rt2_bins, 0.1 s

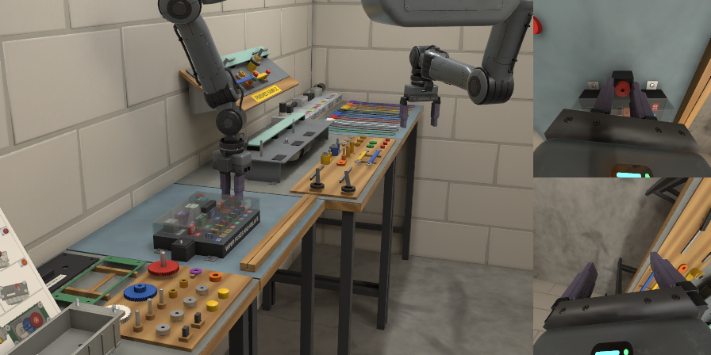R 504 -218 175, 0 0 -100, 0 100 0, 94. L 258 426 56, 1 0 -100, -67 -74 -1, 30. Base. Camera -1393 677 610, 94 -20 -29, -21 -98 0

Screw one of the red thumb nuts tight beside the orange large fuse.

0 128 128 128 128 128 128 0 128 128 128 128 128 173 172 128 128 128
